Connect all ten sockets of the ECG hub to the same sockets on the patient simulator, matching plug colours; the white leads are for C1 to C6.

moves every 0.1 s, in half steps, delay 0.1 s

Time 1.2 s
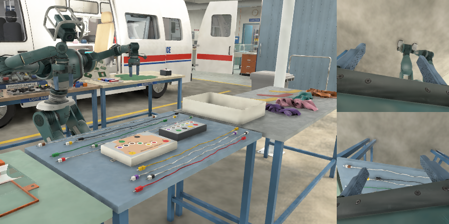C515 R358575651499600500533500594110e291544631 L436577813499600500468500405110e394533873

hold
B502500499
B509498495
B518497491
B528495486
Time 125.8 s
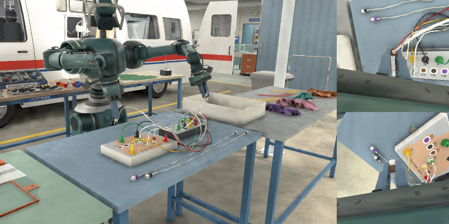C515 R454581525519598502464505593012e381528564 L552580637535594496419528448012e524518713

R522528599510502481500 L423528505478484495500
R519530604510502481500 L420530507478484495500
R519530604510504481500 L420532507476482496500
R519532601510504481500e463514502 L421532509476482496500
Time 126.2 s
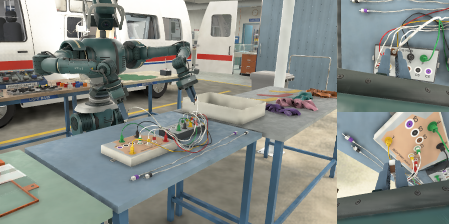C515 R459586546534594507467505594012e371533564 L535586638540590484428521434012e525521718

R517534595510502481500 L425534508476484496500
R511546579510502481500 L438544507476484496500
R505558559510504481500 L454556507478482495500e501536489
R500568537510504481500 L468566506479484497500e501542489
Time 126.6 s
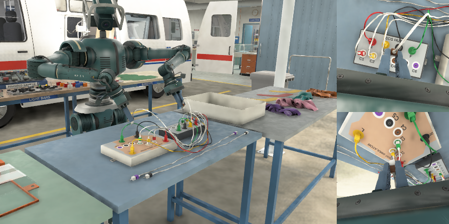C515 R463595565547587513469502595012e364538565 L520595640546585474438510423012e526526720

R494570521509502482500e484522506 L481568505479486497500e499550493
R493556511507502486500e484526506 L488556505485488497500e497544500
R497534505504502492500 L494536502490492498500e499530498
R497520503 L498518501e500512500
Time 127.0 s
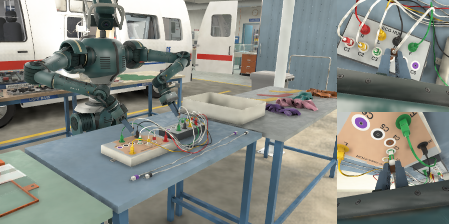C515 R462608569557580517472500596012e359543566 L516608641550580468446501416012e525536718

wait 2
L500500500500500500500
hold
R500506500 L498506501
R500512500 L498512501
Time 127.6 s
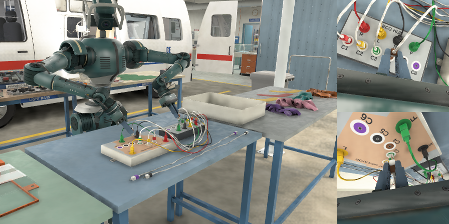C515 R462609569558580517472500596012e359545566 L516609641551580468447500415012e525538718

R500520500 L498520504
R500524500 L498526504
R500524500 L498526501
R500522500 L500522500
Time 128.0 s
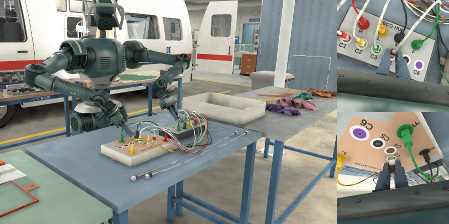C515 R462613569558580517472500596012e359546567 L516613641551580468447500415012e525540717

R500518500 L498518501
R500512500 L500512500
R500508500 L498508501500500500500
hold
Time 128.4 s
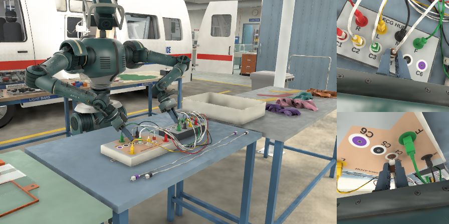C515 R462617569558580517472501596012e360548567 L516617641551579468447500415012e524543717

hold
R500518500 L498518501
R500530500 L498530501e497510490
R500536500 L498534501
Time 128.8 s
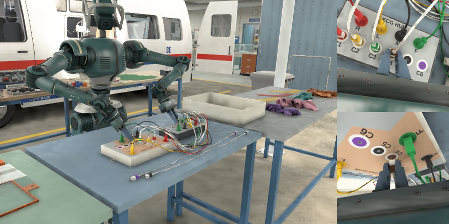C515 R462618569558580517472501596012e360548567 L516618641552579467447500415012e524543717

R500538500501500502500 L498536501
R501538502 L498538501
R501528502 L498534501
R500516500 L498514501
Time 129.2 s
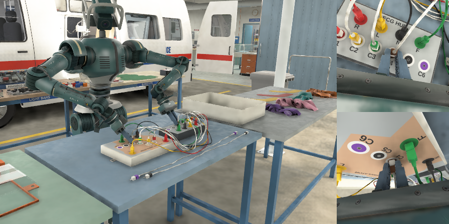C515 R462620569560578517472501596012e360550567 L516620641553578466447500415012e524544716

R500504500 L498502501
R500500500 L498498501
hold
hold
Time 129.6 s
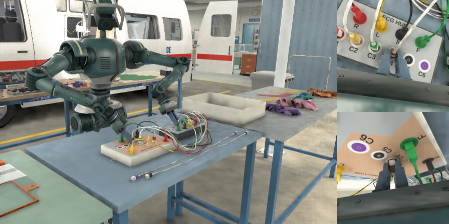C515 R462620569559579517472500596012e360550567 L516620641551579467447500415012e524544716

L500500500500500500500
hold
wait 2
R500500500501500502510 L498500501500500500510
hold
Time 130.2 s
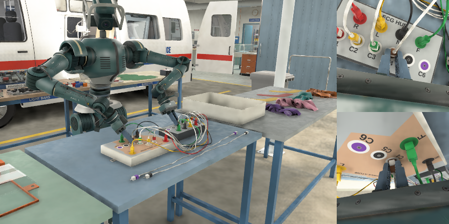C515 R462620569558579517472500596012e360550567 L516620641551579467447500415012e524544716

hold
hold
R497498500 L498496501
R490488498 L491486505
